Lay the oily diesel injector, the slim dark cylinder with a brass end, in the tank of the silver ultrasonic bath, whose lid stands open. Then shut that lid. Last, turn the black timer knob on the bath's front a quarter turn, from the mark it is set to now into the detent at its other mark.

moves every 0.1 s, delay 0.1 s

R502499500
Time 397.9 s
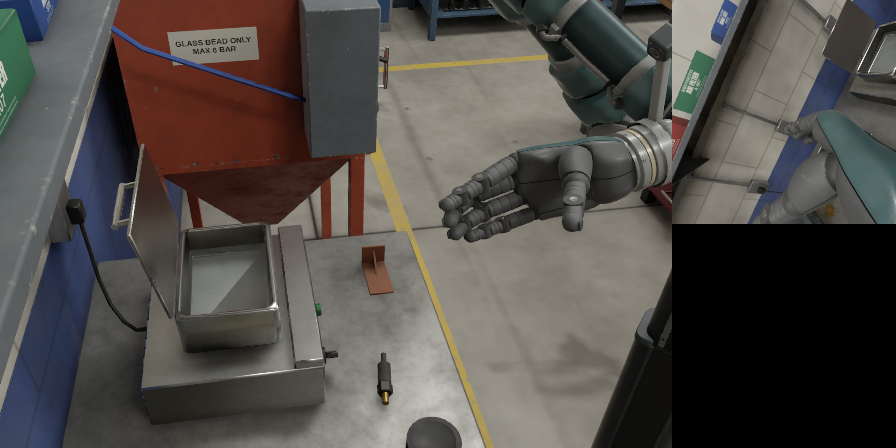C539 R532588364439503420425533558096t515488623i521606624m504606625r487607622l472604602e536551443

hold
Ri501500500r500489501l500498501
Ri502500500m501500500r500458494l502476507
Rm502500500r502436467l506446496
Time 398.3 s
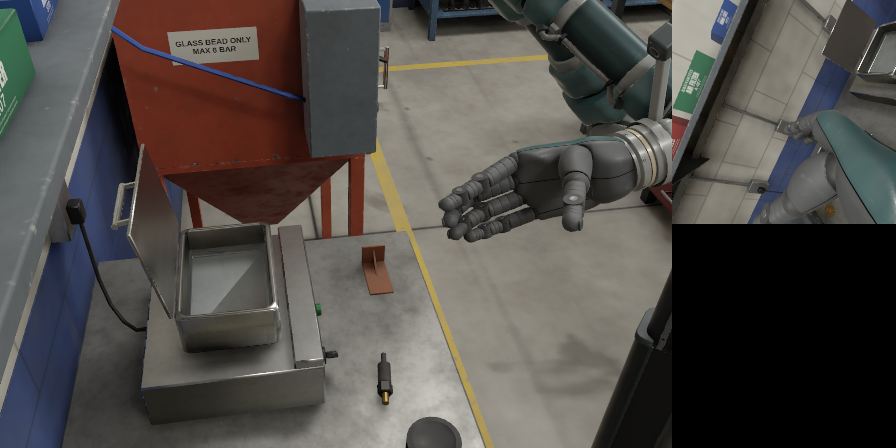C539 R532588364439503420425533558096t515488623i521606624m504606625r487605622l472604602e536551443

Rm502500500r503448447l507438468
Ri501500500r502476454l504461454
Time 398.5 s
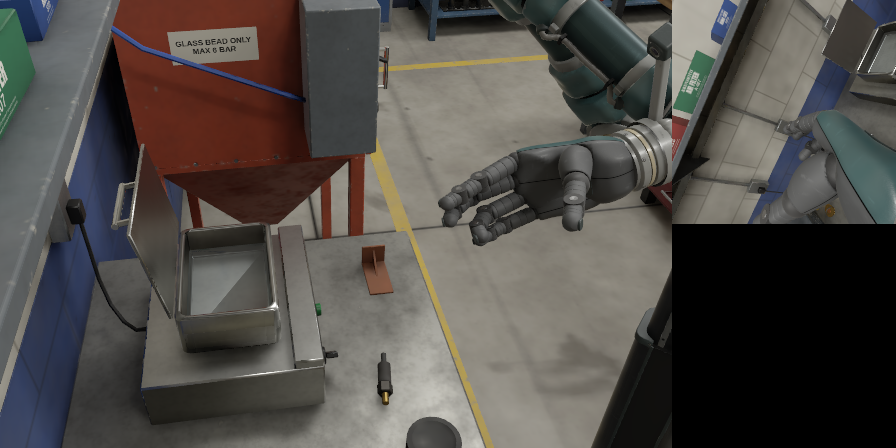C539 R532588364439503420425533558096t515488623i523605624m505606625r488565615l474579609e536551443

Rr501496475l502487462
Rr500500493l500501483
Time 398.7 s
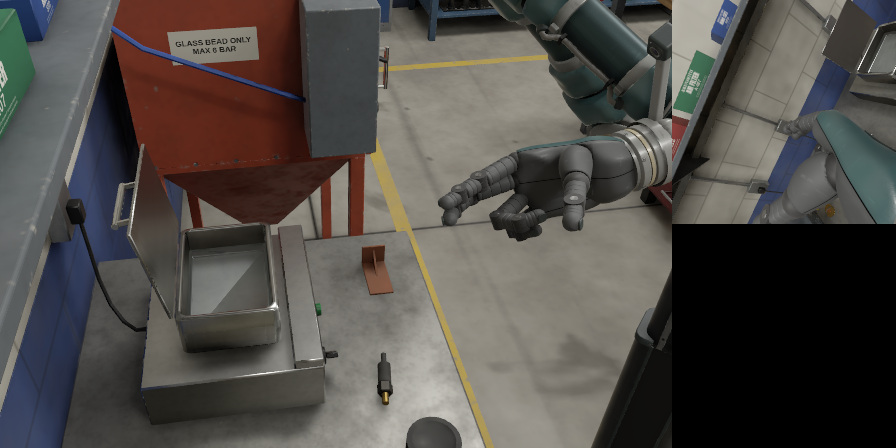C539 R532588364439503420425533558096t515488623i523606624m506606625r490540575l478538578e536551443

Ri500498501r500500496l501500495
R502502499499500497500t500506501i500491501m500494500l501500498
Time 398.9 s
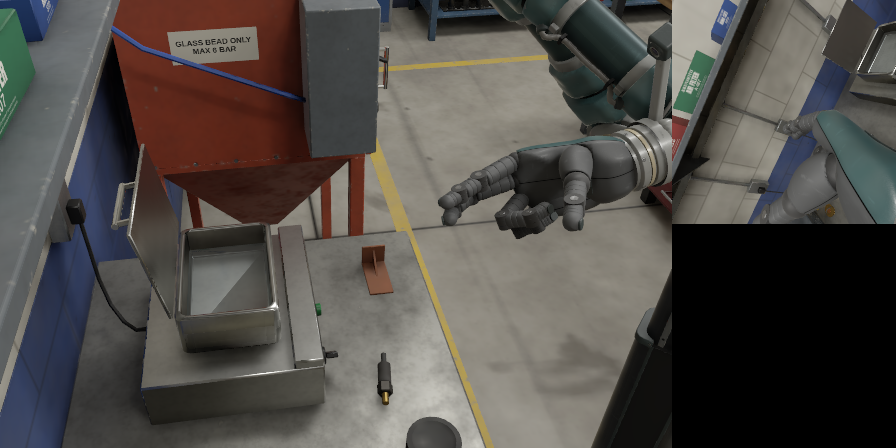C539 R532588364439503420425533558096t515488623i524605624m506606625r490540568l478539562e536551443

R502505496496499493500t500511501i500486501m500488500r500500499
R501508492493499487500t500512501i500488500m500488500l500500499
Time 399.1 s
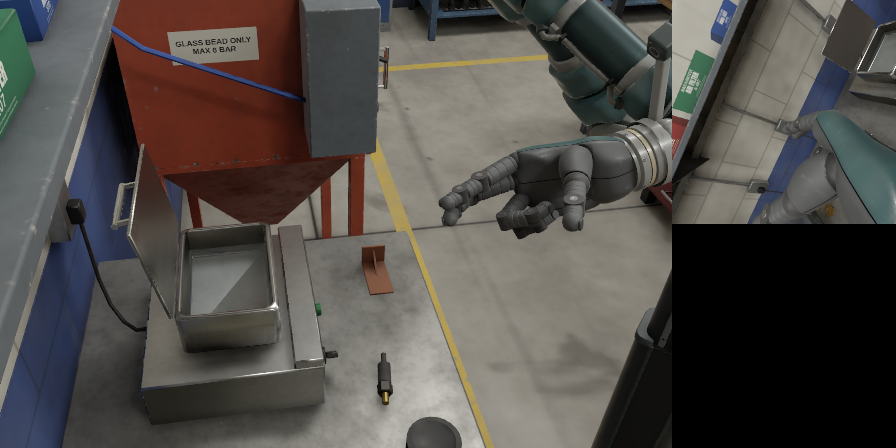C539 R532588363440504420426534558096t515489623i524602625m506605625r490540566l479539561e536551443

R500512489491499480500t500513500i500490499m500488500
R499514487489498476500t500513500i500489500m500488500
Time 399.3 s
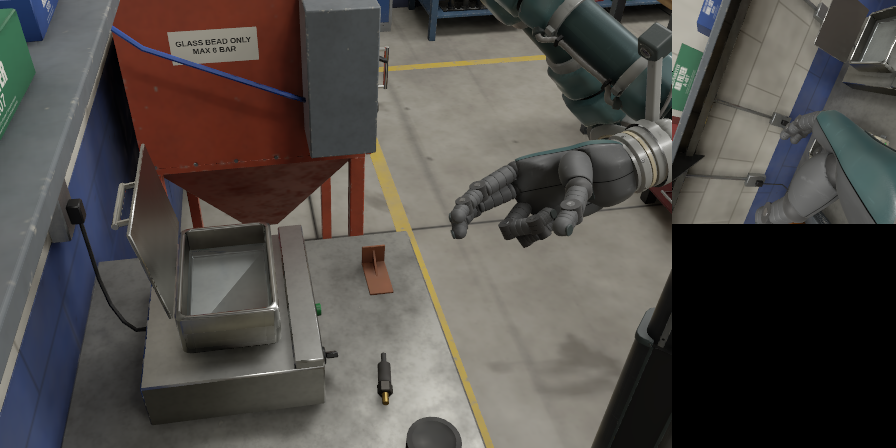C539 R532590362441505420429543555082t515498624i524592626m506596625r490540566l479539560e534553443

R498515487488498474500t500513500i500488500m500488500e482521513
R498515487487498473500t500506500i500494500m500489500e483522515
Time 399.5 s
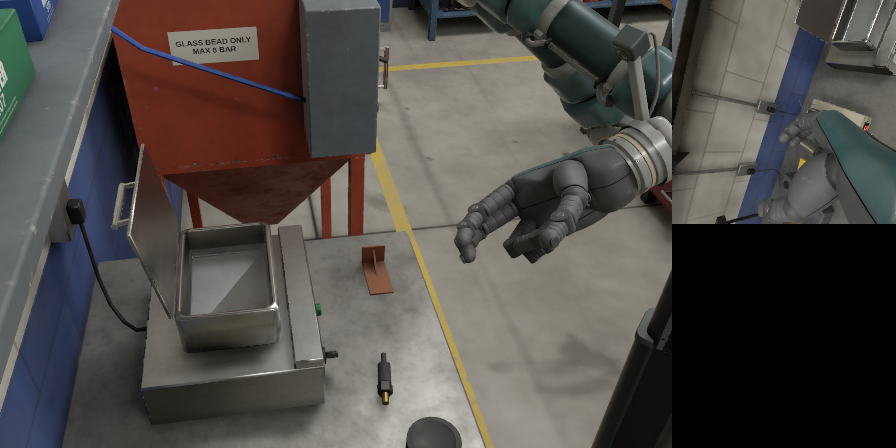C539 R532593359443509419437559551068t515505624i523586625m506589625r490540566l479539560e531557444

R499515487487498472500t500504500i500496500m500495500e483524515
R499515487487498472500t500503500m500496500
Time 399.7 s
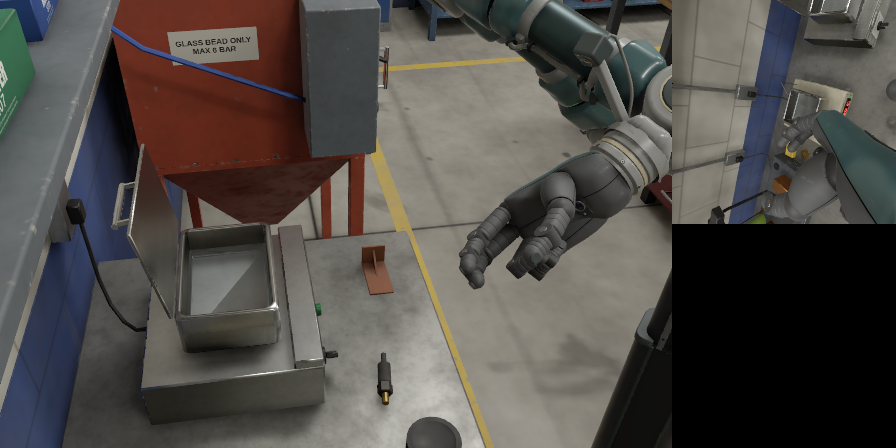C539 R531596356446512417450574544054t515512624i523580625m506582625r490540566l479539560e528561447

R498516488487498472500t500499500i501500500m500499500
R498517489488498472500t500506500i500496500m500496499r500500499l500500499
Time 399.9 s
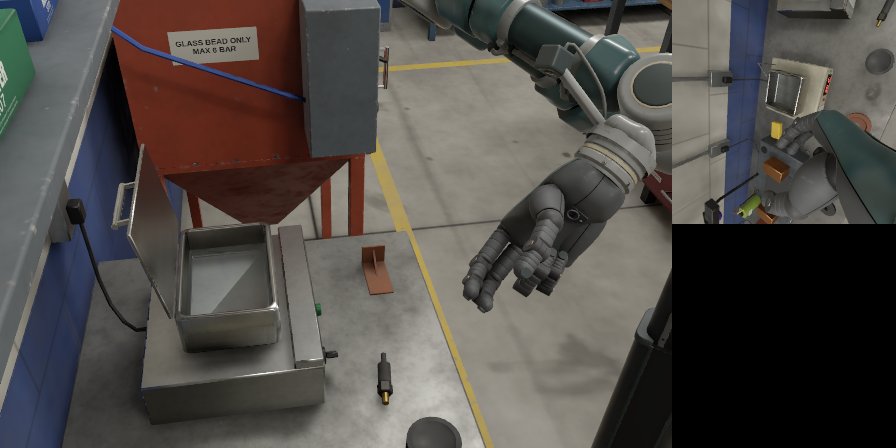C539 R531600353450515415466587536052t515513624i523579625m506580625r490540566l479539560e524566450

R498516489488498472500t500502500i500499500m500499500r500501500l501500500
R499516489487498472500t500507500i499497500m500497500r500500499l500500499e489529519
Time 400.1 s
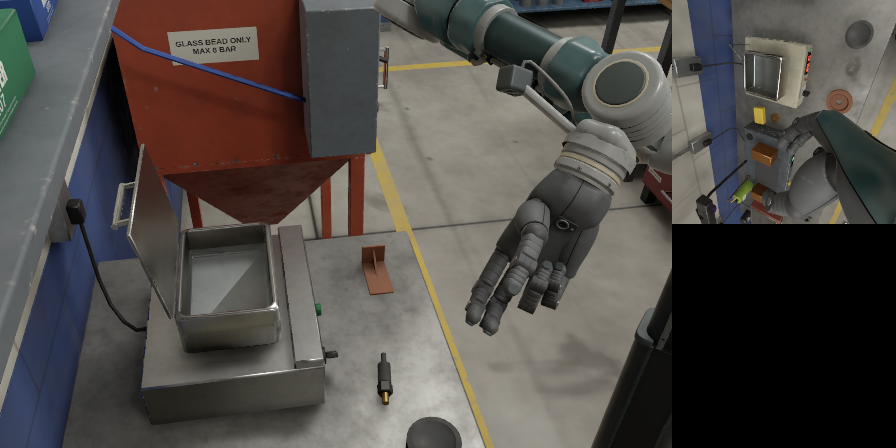C539 R530603350454517413484595527050t515513624i524578625m506578625r490540566l478539560e521572453

R499517490487499472500t500499500i500501500m500501500r500500501l501500500e491528520
R498517492486499473500t500499500
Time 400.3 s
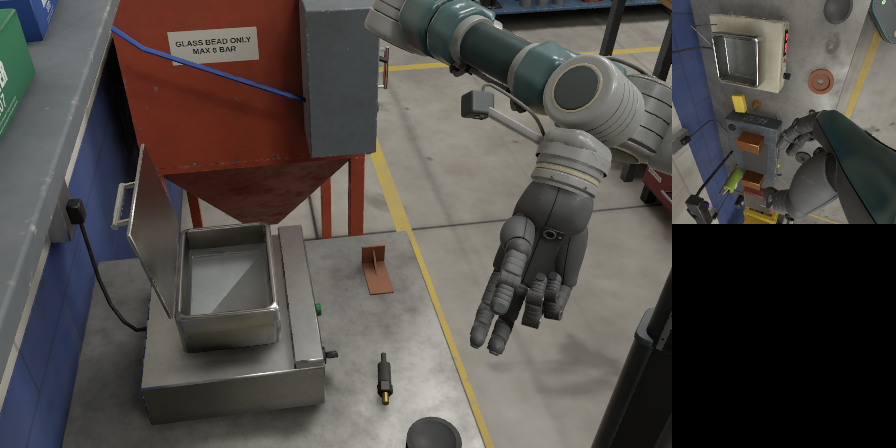C539 R529607348459518411504598518046t515516624i524577625m506577625r490540566l479539559e518578456

R497517493486500473500
R496518494486501473500i500501500
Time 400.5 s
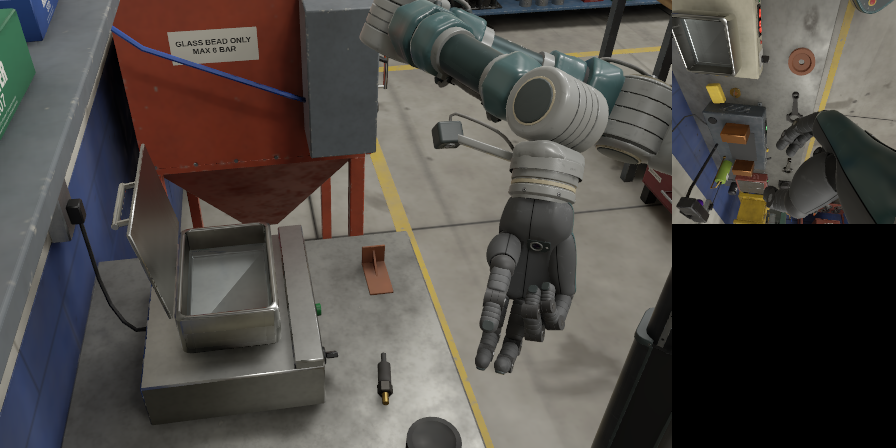C539 R529610346462517409524597508046t515516624i524577625m506577625r490540566l479539559e516584460

R495518494485501473500
R495519495485502474500
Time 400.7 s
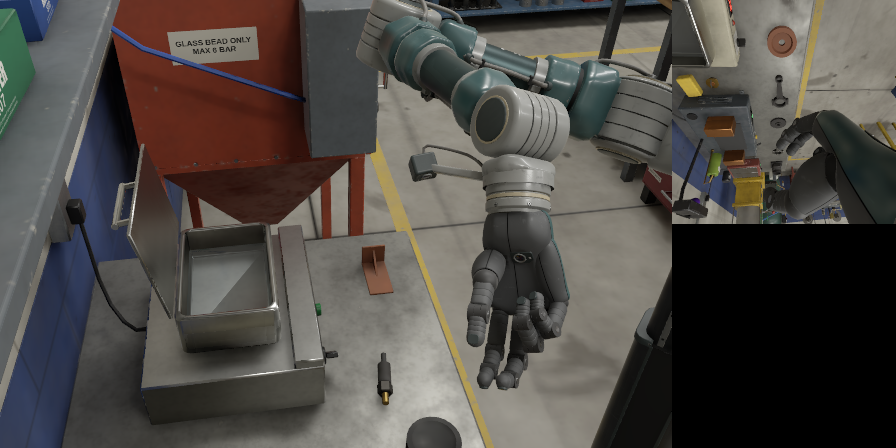C539 R528614344465515408542591499047t515515624i524578625m506578625r490540566l479539559e515590464

R497520497485503474500
R500520498484503474500e502522518
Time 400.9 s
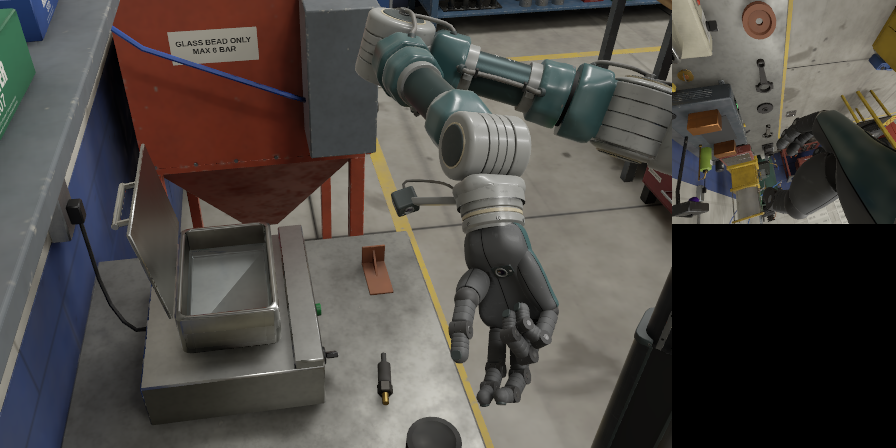C539 R526618343466512407559580489048t515515624i524578625m506578625r490540566l479539559e515597468

R503520498483503475500e502521517
R504518500483504477500e503518513
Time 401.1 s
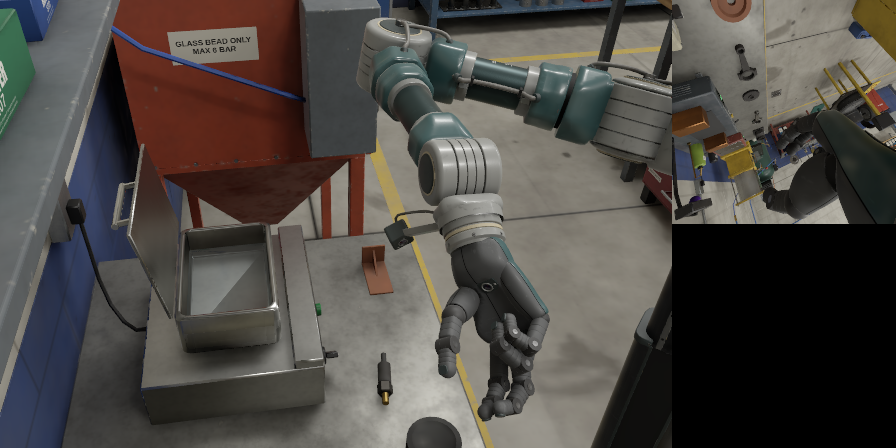C539 R525622342466508406573565479048t515515624i524578625m506578625r490540566l479539559e515601471

R503517501485505480500e502518511
R503514502487506482500
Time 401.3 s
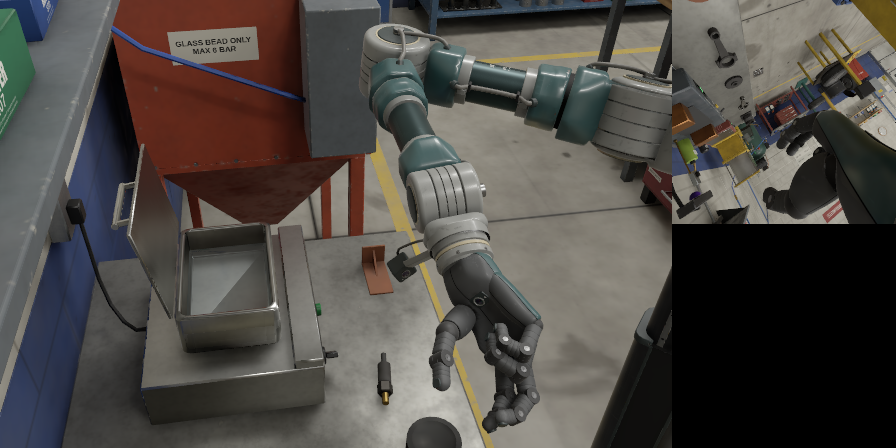C539 R525626342464503407582549470048t515515624i524578625m506578625r490540566l479539559e515605474

R501513504491507485500
R499512504494507487500
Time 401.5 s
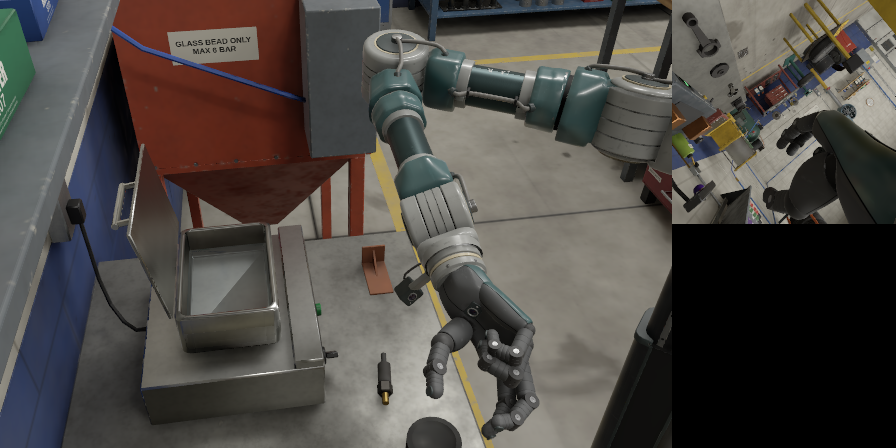C539 R525629343460499408586534462048t515515624i524578625m506578625r490540566l479539559e516609475

R499511504496506488500
R499513505497506486500
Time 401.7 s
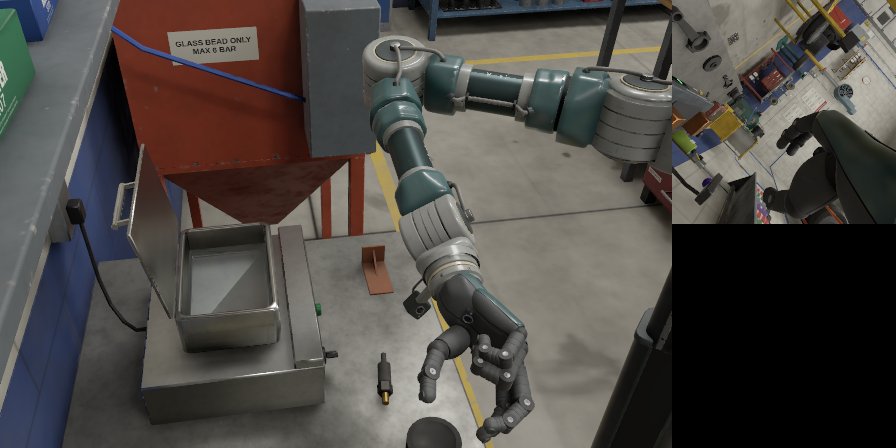C539 R523631344455499410587524456048t515515624i524578625m506578625r490540566l479539559e516612477

R497514507500505483500
R497515507502504480500
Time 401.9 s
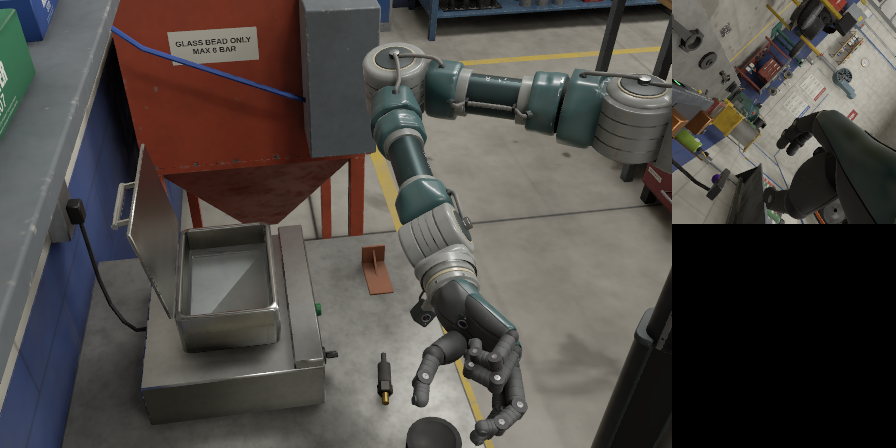C539 R522635345451502413587514452048t515515624i524578625m506578625r490540566l479539559e517615478

R498516505502504479500e506532508
R501516503500504479500e507535507
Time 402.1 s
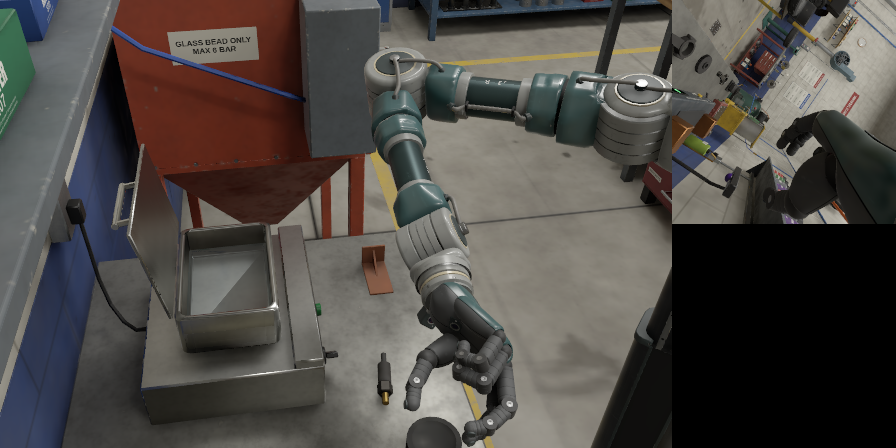C539 R520638347449510414586503449048t515515624i524578625m506578625r490540566l479539559e518618480

R501517503498506479500e509538507
R499517504496508478500e512539508
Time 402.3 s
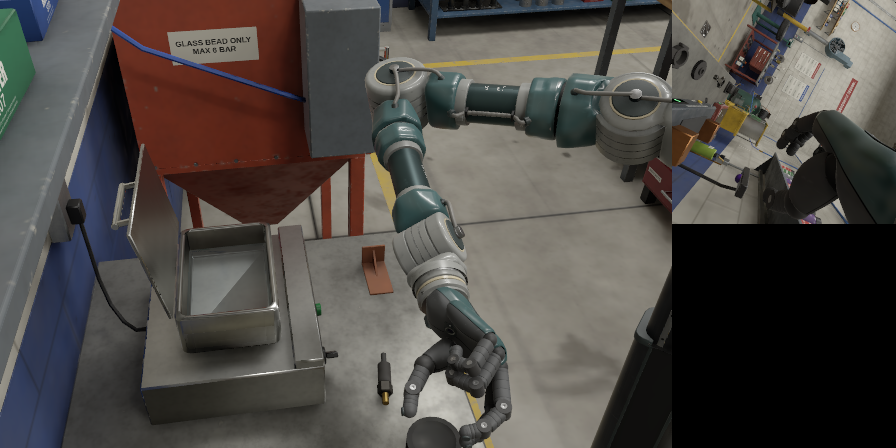C539 R520641347450516415585493448048t515515624i524578625m506578625r490540566l479539559e519623481

R498519506495510479500e515541509
R497519509493513480500e518540511
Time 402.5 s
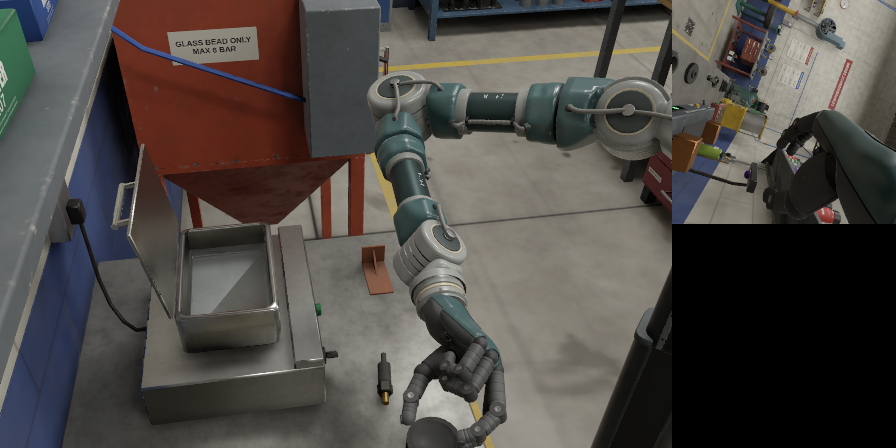C539 R520645348449522417581480445048t515515624i524578625m506578625r490540566l479539559e520630482

R497519511492515481500
R498520515491516480500
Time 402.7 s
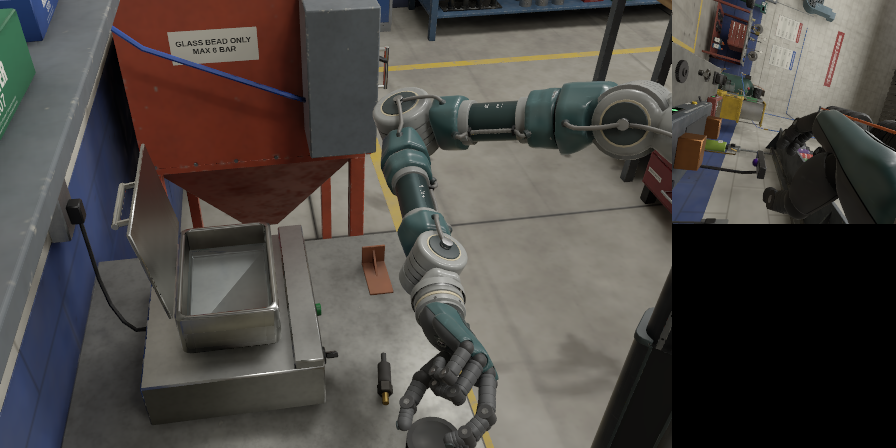C539 R519649350445526420572466440048t515515624i524578625m506578625r490540566l479539559e524638484

R498522520490518479500
R499522525489519479500
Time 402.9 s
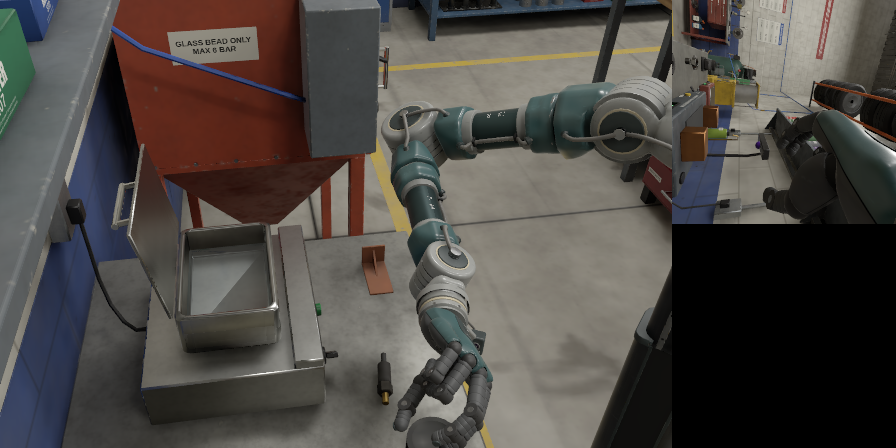C539 R517653353441529425559452435048t515515624i524578625m506578625r490540566l479539559e529646487

R500520528489520479500
R500520530490521479500
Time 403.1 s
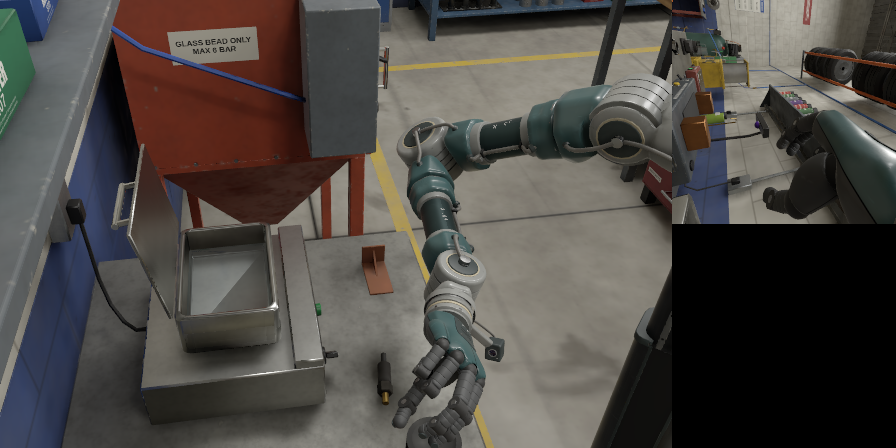C539 R516658358436533431541439433048t515515624i524578625m506578625r490540566l479539559e537655490

R500520532490521479500
R500521535490521480500
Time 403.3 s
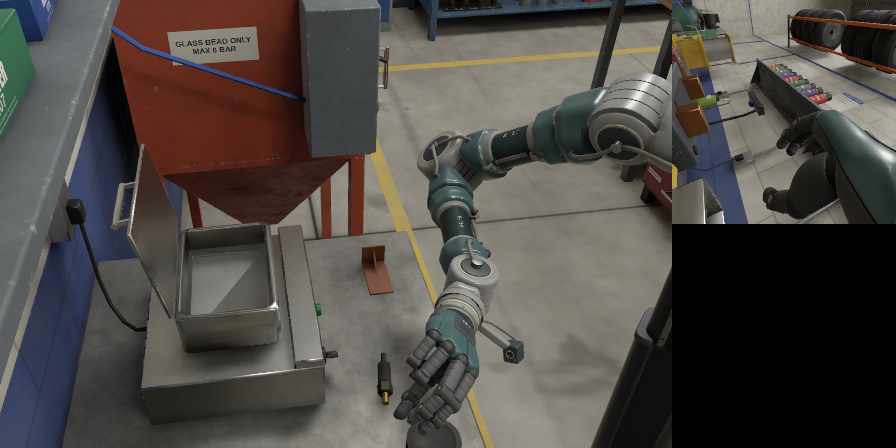C539 R516662365432539438521429433048t515515624i524578625m506578625r490540566l479539559e547663494

R500520538491521480500
R500520539491521480500e549513513
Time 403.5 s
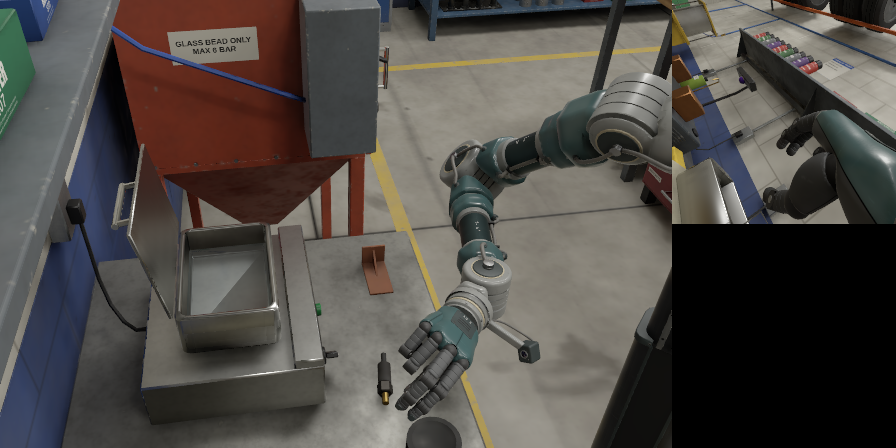C539 R515667372430545445500422437048t515515624i524578625m506578625r490540566l479539559e559670497

R499520540491522480500e546509511
R499520541492522480500e548509508
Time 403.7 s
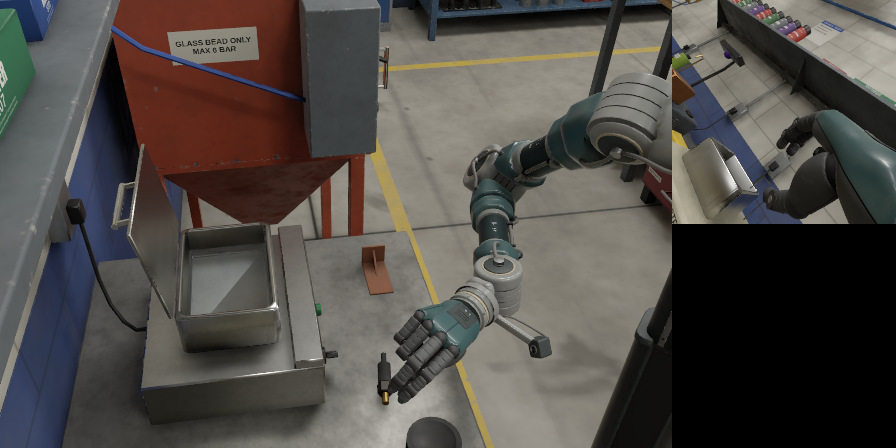C539 R515671381429552452479420444048t515515624i524578625m506578625r490540566l479539559e569673499

R500521542492522480500e548507506
R501524542492522481500e546505503
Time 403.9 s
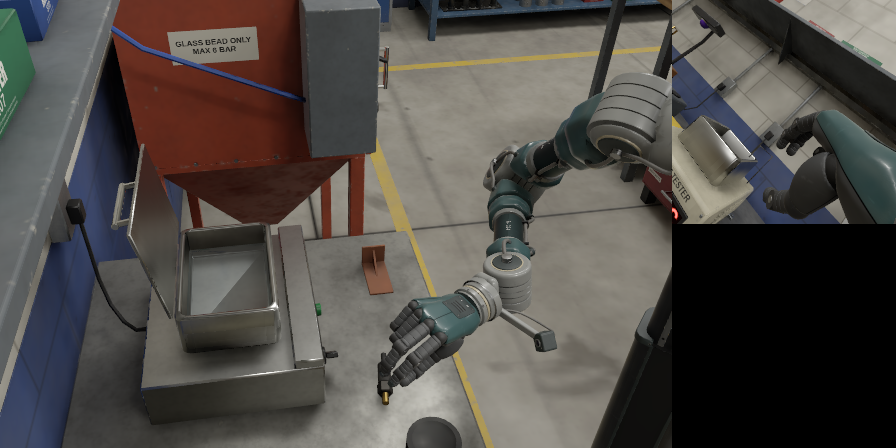C539 R514676390431560460459421454048t515515624i524578625m506578625r490540566l479539559e579675501

R502527542492523481500e543503501
R503531541492523480500e540502499
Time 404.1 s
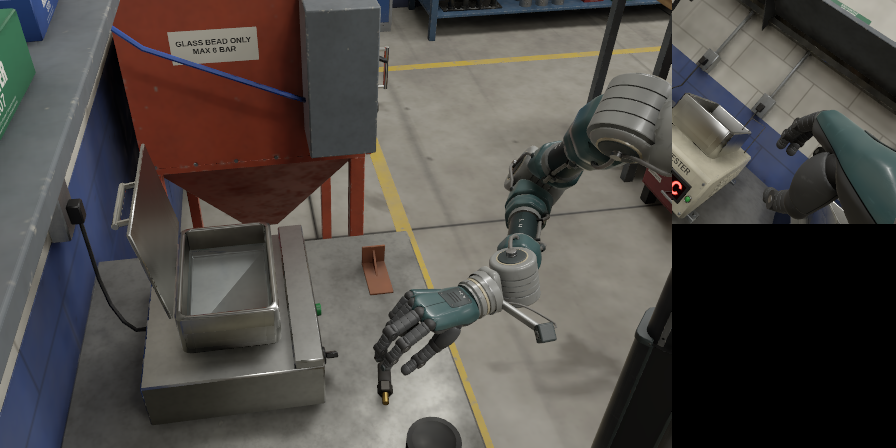C539 R514681399434567466442426466048t515515624i524578625m506578625r490540566l479539559e589676502

R505534540492522480500e536501497
R507538539492522480500e534501496
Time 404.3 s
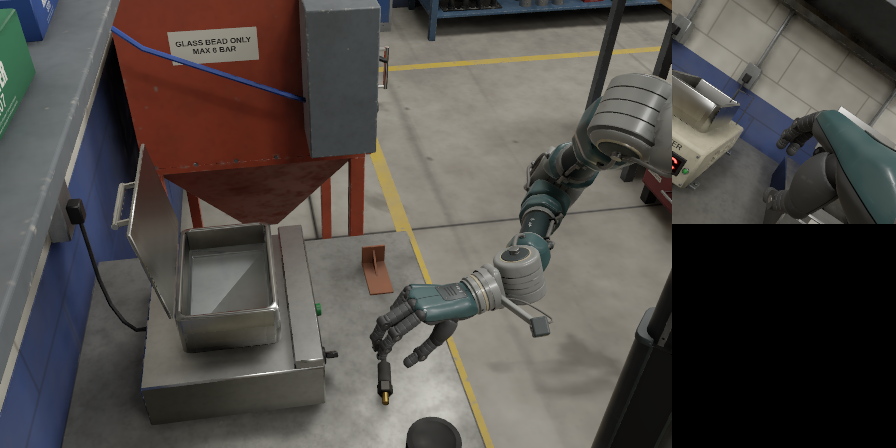C539 R514688408439574472427434482048t515515624i524578625m506578625r490540566l479539559e598676502

R508539539493523481500e528499496
R509538538493523482500e521497497
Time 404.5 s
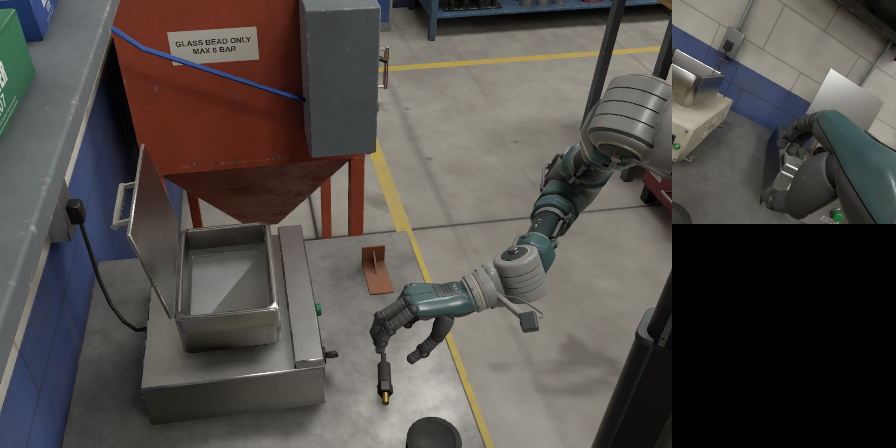C539 R516696417447581476417445497048t515515624i524578625m506578625r490540566l479539559e605676501

R509536536494522483500e512496501
R508531533495519486500e508497501
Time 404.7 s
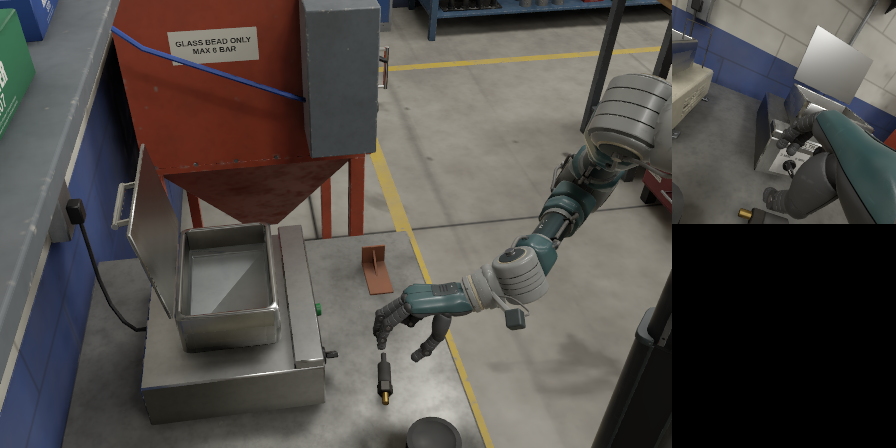C539 R518704425455587479411457515048t515515624i524578625m506578625r490540566l479539559e610675500

R506523527496516490500e501496505
R504516520498512493500e494495508
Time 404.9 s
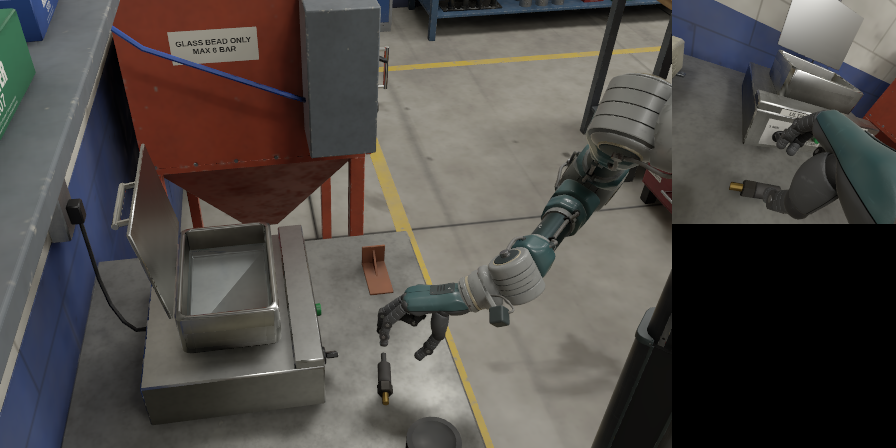C539 R519711433462590481410468529048t515515624i524578625m506578625r490540566l479539559e612675501

R502510513499508495500e494496506
R501505506
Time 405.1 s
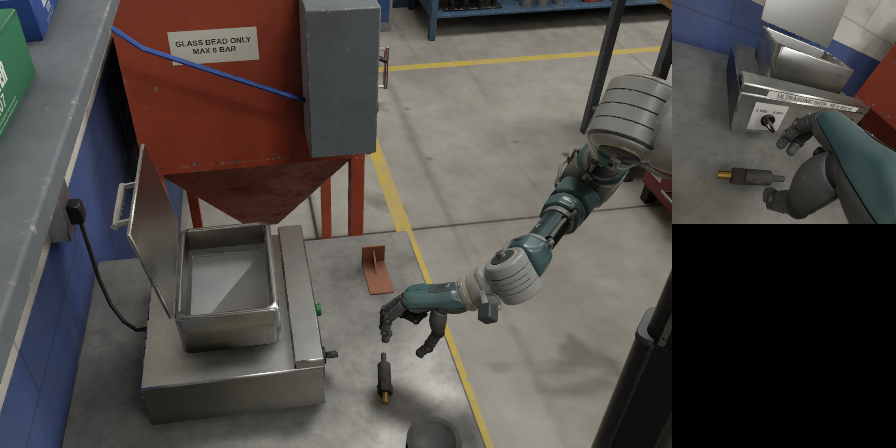C539 R520715437465592482411473538048t515515624i524578625m506578625r490540566l479539559e612674502

hold
R501500498500500500500
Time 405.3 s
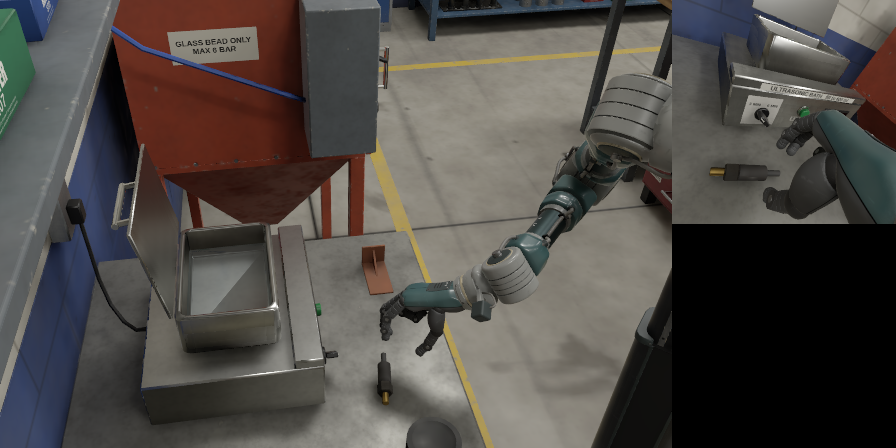C539 R520717439467593483412476541048t515515624i524578625m506578625r490540566l479539559e611673503

hold
R500500498500499500500t500504500i500497500m500497500
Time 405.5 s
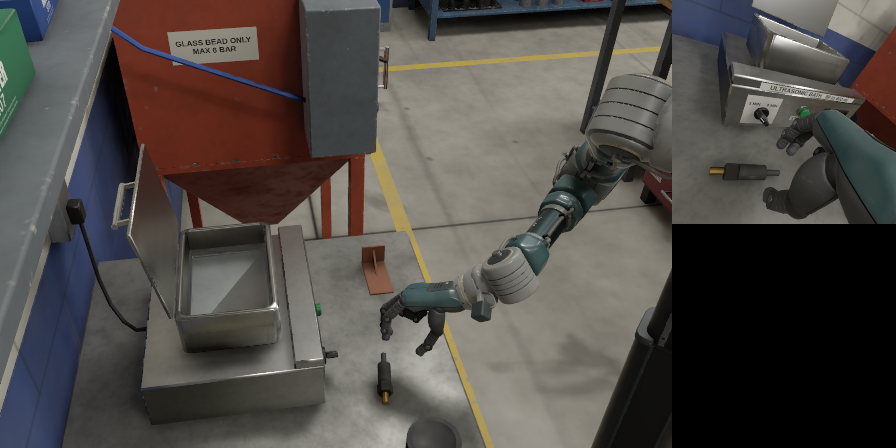C539 R521717439467593483412476541048t515515624i524578625m506578625r490540566l479539559e612673503

R497502498499496499500t500505500i500495500m500496500
R494505497497492498500m500496500
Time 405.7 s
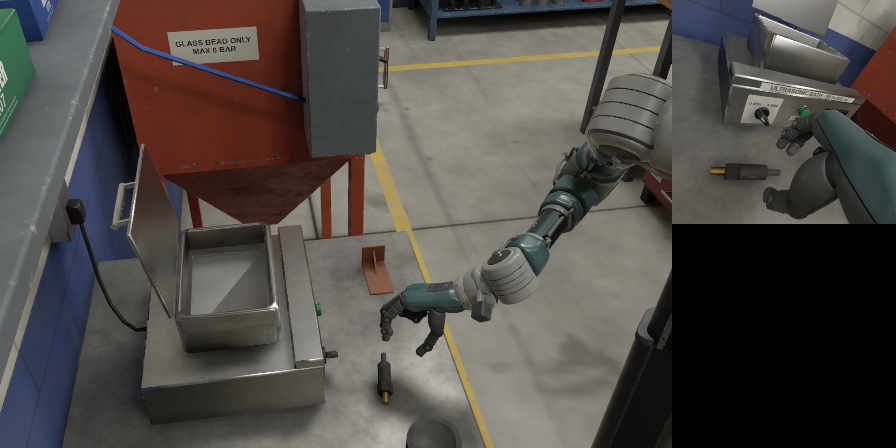C539 R521717439467593483412476541047t515516624i524578625m506578625r490540566l479539559e611673503

R492508496495488497500t500504500i500498500m500499500r500500499
R490510496495485497500t501512498i500495499m500495499r500500497l500500498
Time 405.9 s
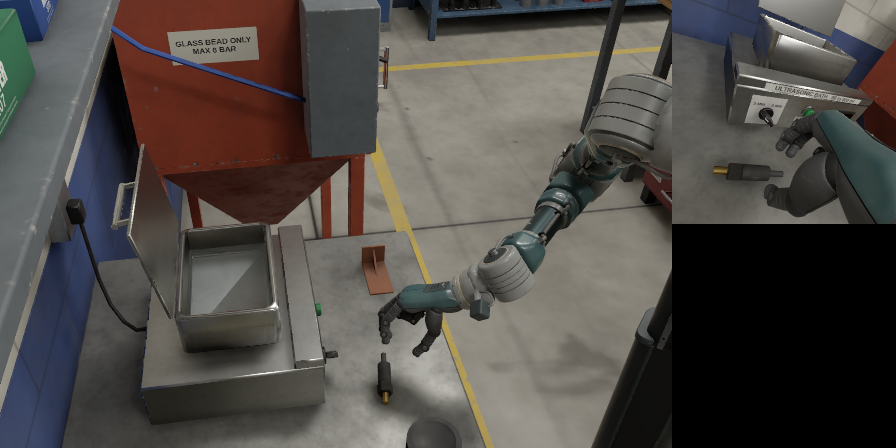C539 R519718438469593479409478536040t515519624i524574625m506574625r490540566l479539559e609671505

R489510496494484496500t500502500i500498500m500499500r500500499l499500500
R489510495494485496500t500498500i500501500r500500501l500500501e468477522
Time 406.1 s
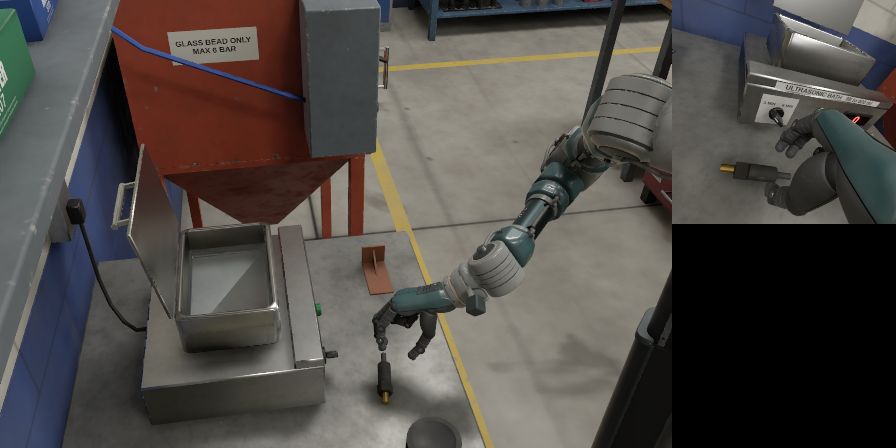C539 R517720437474593473406481527036t515523624i524573625m506574625r490540566l479539559e605668509

R490512495494485496500t499494501i500502501
R491515495495486497500
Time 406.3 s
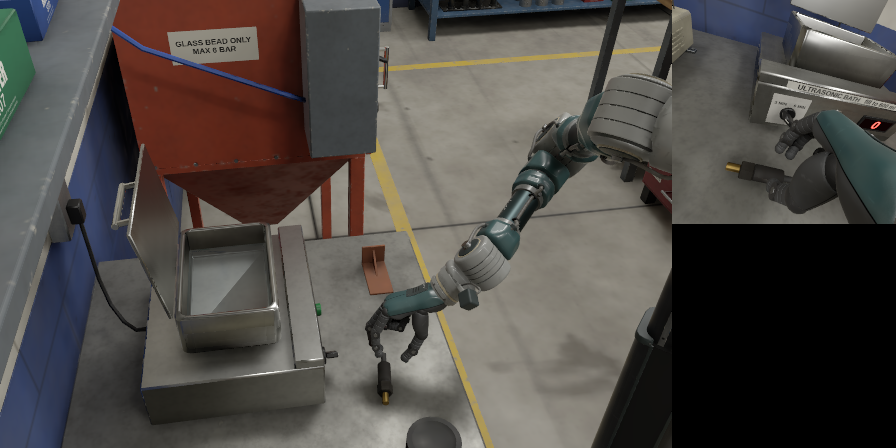C539 R515722436480592466403485517033t515524624i524571625m506572625r490540565l478539559e599663514

R493519496496489498500
R496521495497493498500
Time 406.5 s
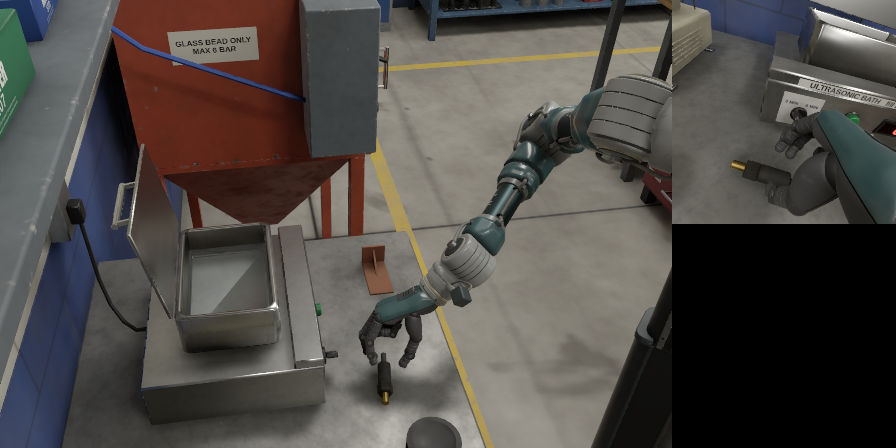C539 R513725435486591461401488507037t515521624i524573626m506573625r490540566l479539560e593660516

R499520496
R501516497t500504500i500496500m500498501
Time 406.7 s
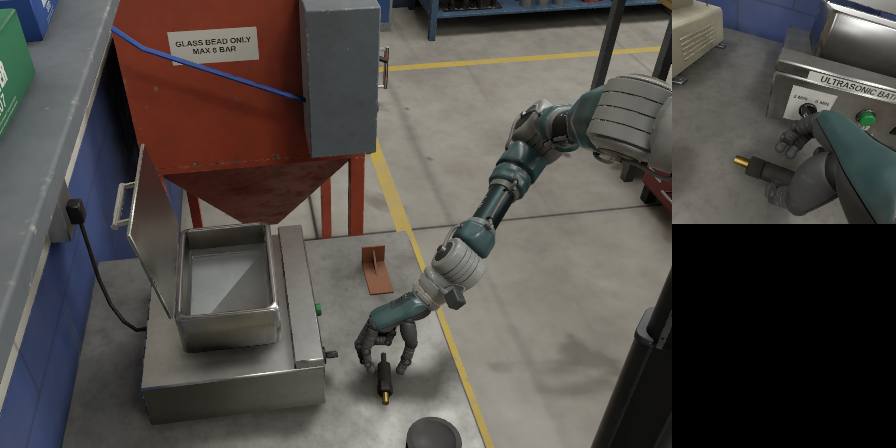C539 R512729434490590458401489502037t515521625i524573626m506573625r490540566l479539560e590660516

R501510499t500504499i500497499m500499500r500500499
R500504499t501512498i500493499m500495499r500501498l500500498
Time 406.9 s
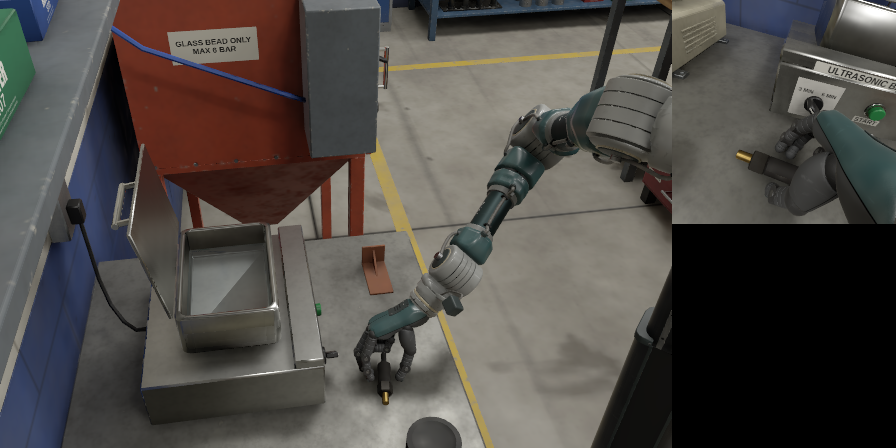C539 R512733434490590458401490501036t515521625i524572626m506573625r490540566l479539560e590662515

Rt500502500i500498500m500499500r500500499l500500499
Rt500507499i500496499m500496499r500500499l500500499
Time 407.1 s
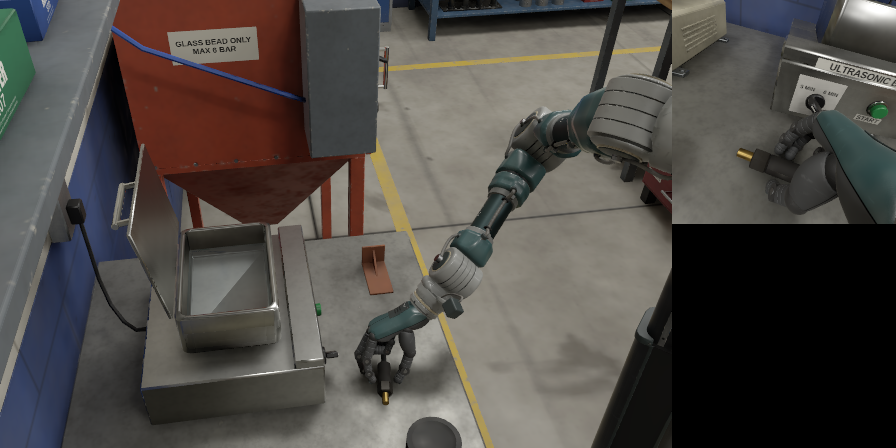C539 R512734434490590457401490501030t516525624i524569625m506571625r490540566l479539560e590662514

Rt500511497i499494498m500494498r500500497l501500497
Rt501519494i499489497m500490497
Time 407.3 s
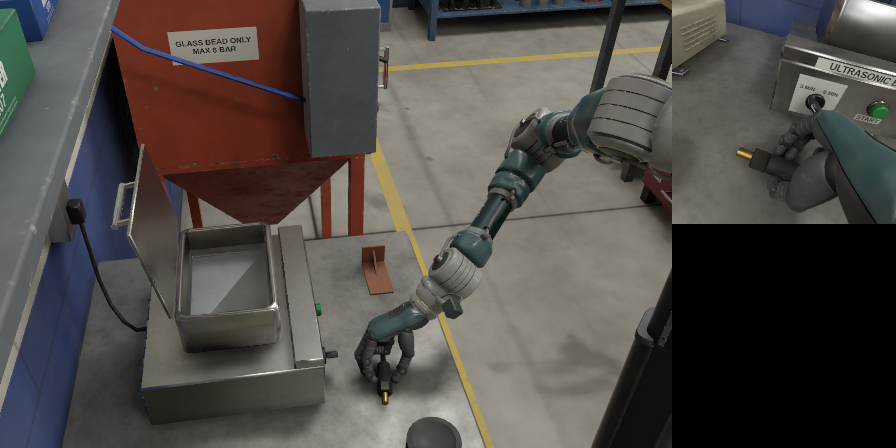C539 R512734434490590457401490501025t516528624i524567625m506570625r490540565l479539559e590662514

Rt501515495i499491498m500493498r500500497
Rt501510497i499492498m500496499r500500497l501501498
